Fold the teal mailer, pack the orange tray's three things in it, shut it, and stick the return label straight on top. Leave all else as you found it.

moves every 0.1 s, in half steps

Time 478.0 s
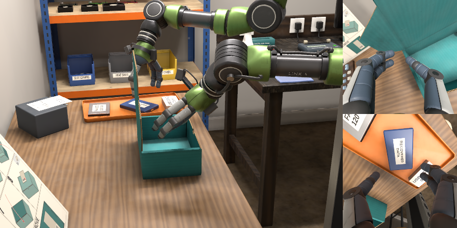C523 R476633616500600502560499580088t500447645i512552646m488552647e568572600 L493620505424565495530542585024t500521646i512480647m488480647e615569481

hold
hold
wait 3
L503498499
L506498499
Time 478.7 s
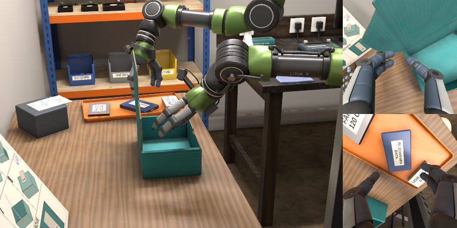C523 R476633617501600501562498579088t500447645i512552646m488552647e567571600 L493620505423564495531544584024t500521646i512480647m488480647e616569481

hold
L506498499
hold
hold
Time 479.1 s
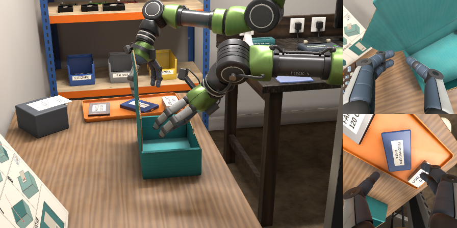C523 R476633617501600501561498579088t500447645i512552646m488552647e567571600 L494620505423564495531544584024t500521646i512480647m488480647e616569481

L503494499490512505500
R500502500 L503488499481524512500
R495524504 L504484498473534516500
R491550506 L504482498470536517500
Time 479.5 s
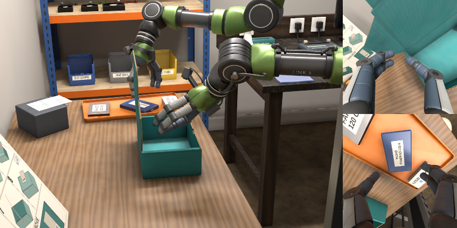C523 R475635617501600501561498579088t500447645i512552646m488552647e566571600 L494618504419559498538554575024t500521646i512480647m488480647e617569481

R491564506 L504480498468538517500
R494564506 L506482499468538517500
R498554503502498501500 L504482498468538517500
R501542503 L504480498469538516500
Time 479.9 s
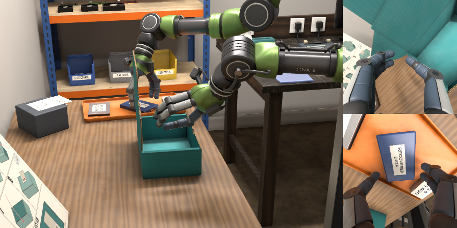C523 R474645618502600501561498579088t500447645i512552646m488552647e563571601 L494615505414551506546569556024t500521646i512480647m488480647e619568481

R502532501 L504480498467538515500
R501524498 L502482497470536514500
R501516498 L502486497476526511500
hold
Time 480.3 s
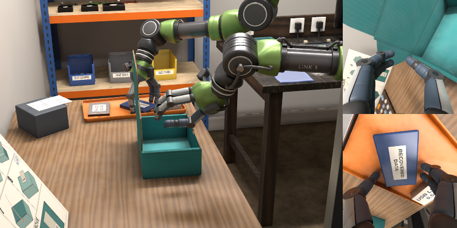C523 R474649618501600502561498579088t500447645i512552646m488552647e562570602 L494613504413547514549580536024t500521646i512480647m488480647e620568481

L503496499
hold
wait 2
Rt500505500i500494500m500495500
hold
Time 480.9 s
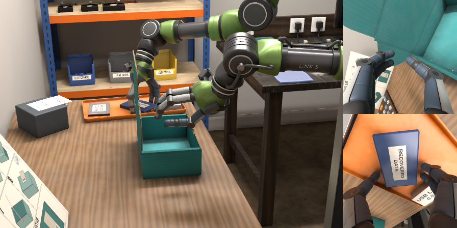C523 R474649618501600502561498579087t500447645i512551646m488551647e562570602 L494613504413546515548581534024t500521646i512480647m488480647e620568481

Rt500505500m500495500
Rt500505500i500494500m500495500
Rt500505500i500494500m500495500
Rt500505500m500495500
Rt500501500i500500501m500495500
Rt500504500i500496500m500497500
Rt500512499i500490500m500491500
Rt500520498i500484499m500486499
Rt500522497i500483498m500484498
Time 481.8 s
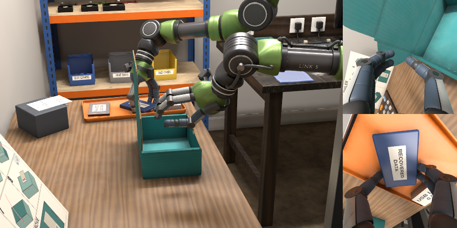C523 R474649618501600502561498579070t500456645i512543647m488543647e562570602 L494613504413546515548581534024t500521646i512480647m488480647e620568481

Rt500522497i500482498m500483498
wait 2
R503478499 L501492498490512505500
R504458498 L500488496480524509500
R507434488498498499500 L500482496471534512500
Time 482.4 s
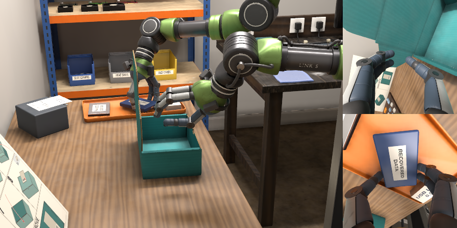C523 R474646618501600502561498579070t500456645i512543647m488543647e563571601 L494611504413545518548584526024t500521646i512480647m488480647e620568481

R515420472498494499500 L502482494468536513500
R536426440498486496500 L502480494466538512500
R558440409497478493500 L500480493466538512500
R577454385496472491500 L497480493465538514500
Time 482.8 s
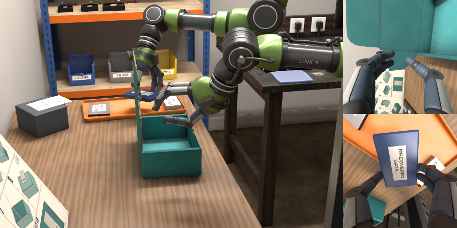C523 R480635609503600501554498584070t500456645i512543647m488543647e569572599 L494608504414543528545589500024t500521646i512480647m488480647e620568482

R588462376496468488500 L497480493466538512500
R593464372496464488500 L497480493466538512500
R590464368497462489500 L497478493465538511500
R582462365497458493500 L497478493465538511500
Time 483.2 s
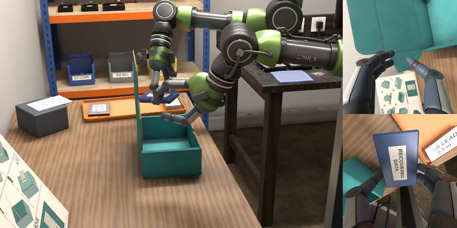C523 R493630588509600501537496593070t500456645i512543647m488543647e579573595 L493605503418544538536590475024t500521646i512480647m488480647e618568483

R574460360498454499500 L495478492465538511500
R563460355497450505500 L495480492466536509500
R553462349496448510500 L495478492464536508500
R536474345497450512500 L495478492464538508500
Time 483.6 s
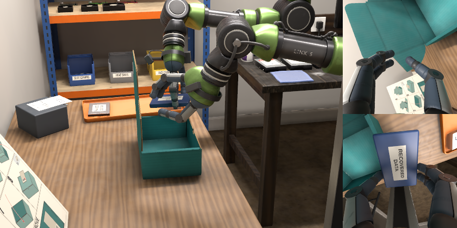C523 R503624566506600502512497599070t500456645i512543647m488543647e586573595 L492602502425548545524584452024t500521646i512480647m488480647e616569484

R520486345497454512500 L494476491464538508500
R501504356496464510500 L494478491465538506500
R487516371497474508500 L495476492465538506500
R479524395497484505500 L495476492464538505500
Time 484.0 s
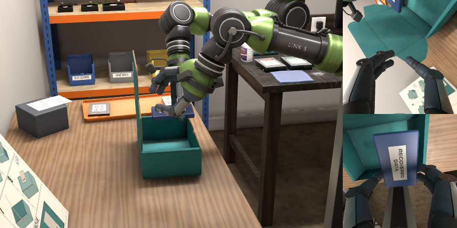C523 R503624544501600503492497600070t500456645i512543647m488543647e581573594 L491599501433554551509574433024t500521646i512480647m488480647e613570484

R479522416498490503500 L497478493466536505500
R485516445 L498484496475526503500
hold
hold
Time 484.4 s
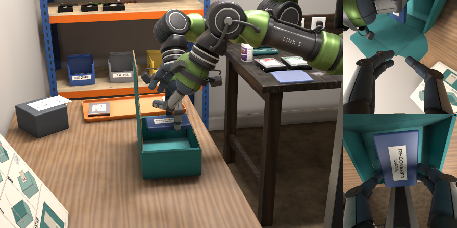C523 R500627535500600502489498599070t500456645i512543647m488543647e575572591 L490597500439560552498564423024t500521646i512480647m488480647e609571484

L502498501497502501500
hold
L503498499
hold
R502502501 L503498499499502502500
